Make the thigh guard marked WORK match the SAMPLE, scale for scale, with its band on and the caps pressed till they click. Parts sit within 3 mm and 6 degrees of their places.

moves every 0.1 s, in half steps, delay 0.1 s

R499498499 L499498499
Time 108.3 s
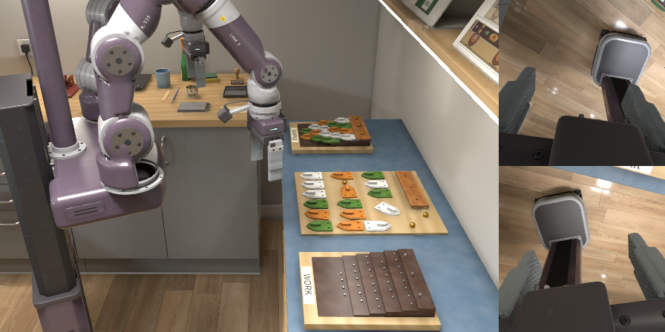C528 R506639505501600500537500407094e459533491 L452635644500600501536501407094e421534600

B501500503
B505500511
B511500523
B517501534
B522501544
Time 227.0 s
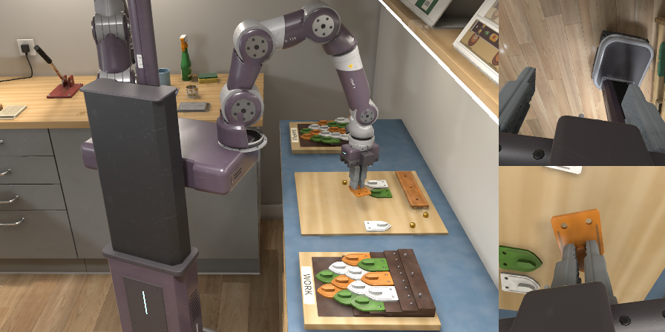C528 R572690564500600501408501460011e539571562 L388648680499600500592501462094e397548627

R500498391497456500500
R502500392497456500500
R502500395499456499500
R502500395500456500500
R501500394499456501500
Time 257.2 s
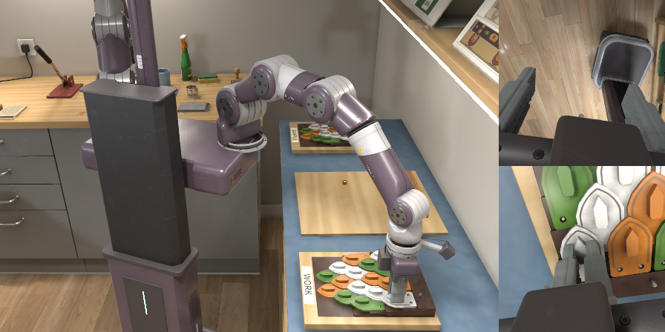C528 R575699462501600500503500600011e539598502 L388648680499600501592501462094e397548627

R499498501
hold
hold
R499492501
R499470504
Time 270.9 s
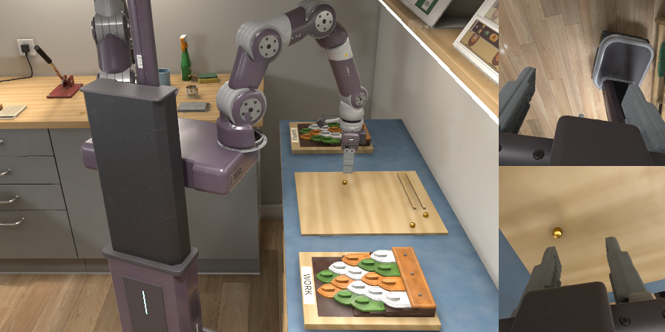C528 R570691599500600499487499401049e538574582 L388648680499600501592501461094e397548627

R495550523503490500500
R499534501501496501500
R500512497
hold
hold
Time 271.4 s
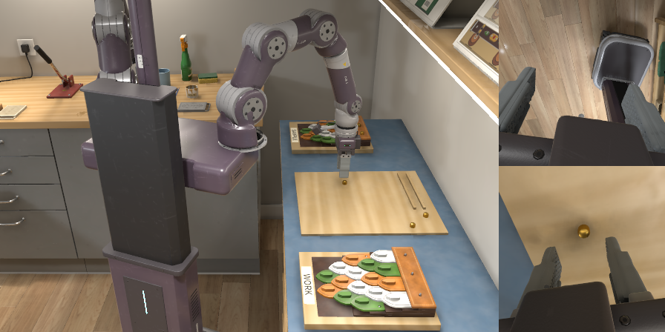C528 R569700606499600500497500400049e540581588 L388648680499600501592501461094e397548627

R503502497501500499482
R508508494
R510514493
R508520494
R501526496
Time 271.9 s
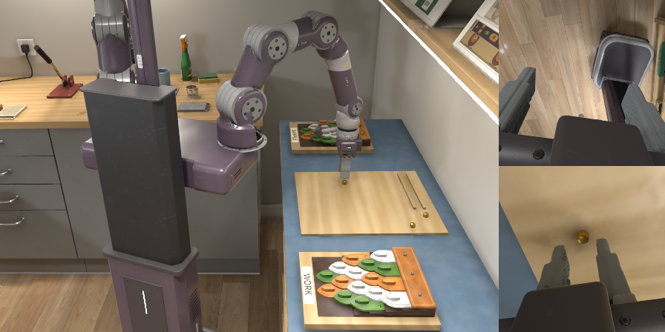C528 R570702606500600500497500400031e543584588 L388648680499600501592501462094e397548627

R499526499
R499522499
R499514499
hold
hold
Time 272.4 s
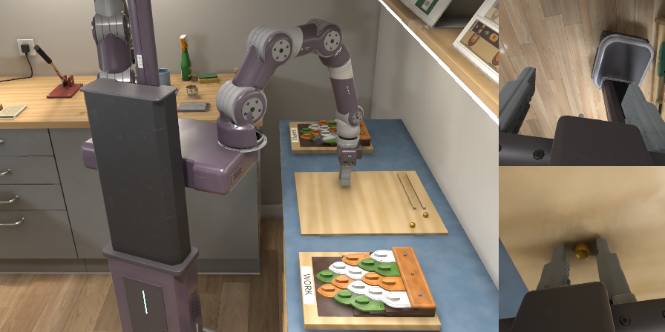C528 R570708605500600500497500400031e544588589 L388648680499600501592501461094e397548627

R500498497500500500468
hold
R500500500
hold
hold
hold
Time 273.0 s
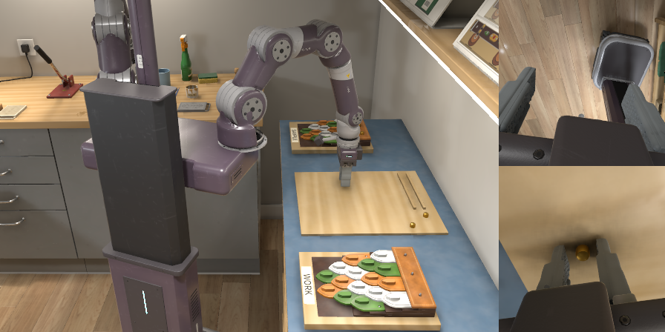C528 R570708605500600500497500400017e544589589 L388648680499600501592501461094e397548627

hold
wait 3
R499470499
R500438497
R500414492
R501404482
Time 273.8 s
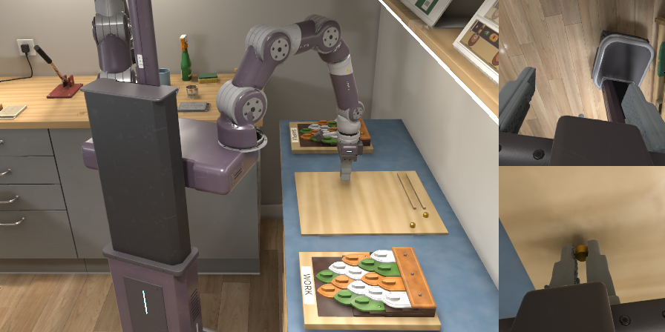C528 R571702605500600500497500400014e542583588 L388648680499600500592501461094e397548627

R505420453
R511446423
R515472402
R517490393
R517498390
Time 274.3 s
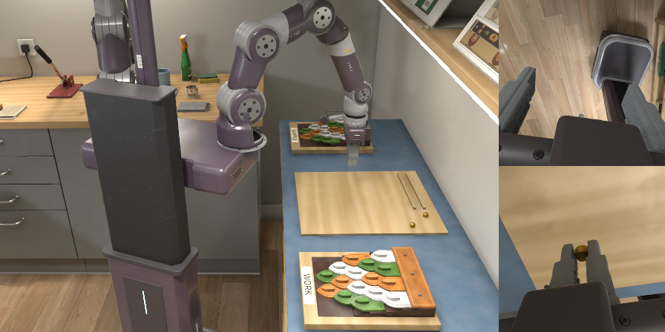C528 R574685588500600501497501400014e538569572 L388648680499600500592501461094e397548627

R517500390
R517498390
R516498392
R517498390
R517500390
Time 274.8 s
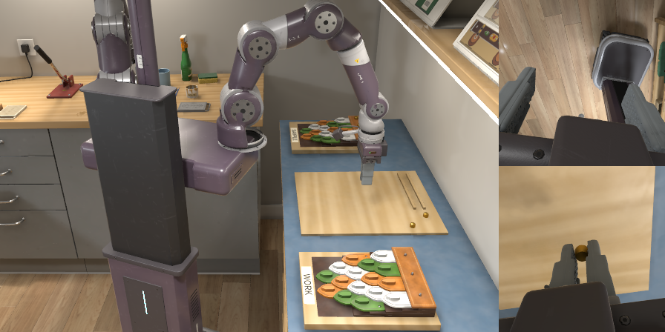C528 R579685559500600501497501400014e541569556 L388648680499600500592501462094e397548627

R517500390
R516500392
R516500392500500500500
R516500392
R519498392
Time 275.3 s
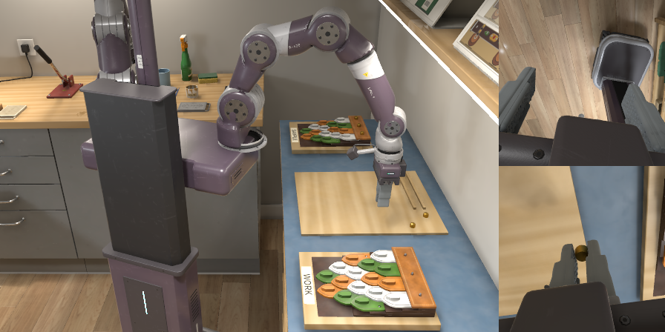C528 R583685533500600501497501400014e543572543 L388648680499600500592501461094e397548627

R519500392
R519500392
R518504396
R511516420
R505526450
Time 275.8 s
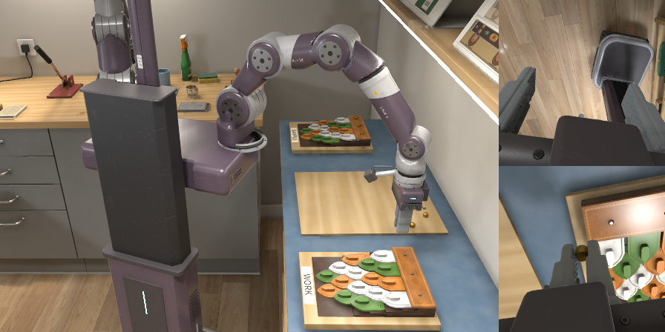C528 R589686503499600501497501400014e546581525 L388648680499600501592501461094e397548627

R502518477
hold
R497498500
hold
hold
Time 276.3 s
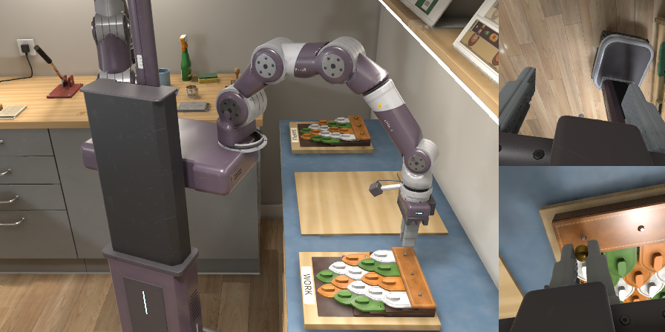C528 R590689498500600500497500400014e547584523 L388648680499600501592501462094e397548627

hold
R497512497
R497522497
R496524499
R497520500499500499500
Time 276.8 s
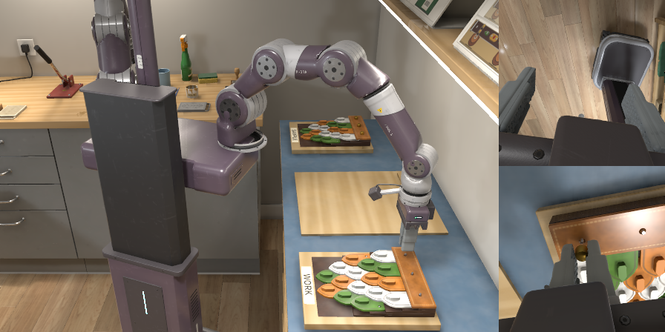C528 R590693498499600501497501400014e548586522 L388648680499600501592501461094e397548627

R497516500
R497512500
R500508500
R500504500
hold
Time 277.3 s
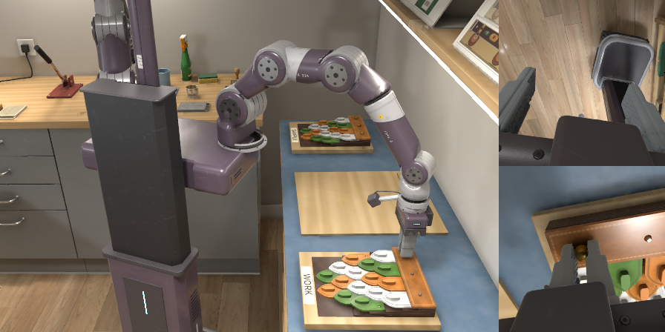C528 R590696498500600500497500400014e549588522 L388648680499600501592501462094e397548627

R497500500
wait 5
R496498502
hold
hold
R497502500
R497508500
R497508500
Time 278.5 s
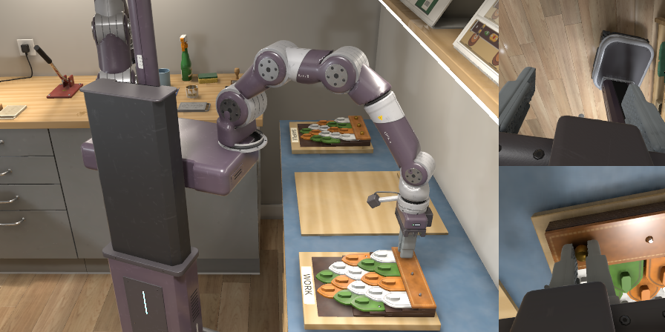C528 R590697498500600500497500400014e549589522 L388648680499600501592501462094e397548627

R497510500
hold
hold
R494504500
R494500500
R494496500
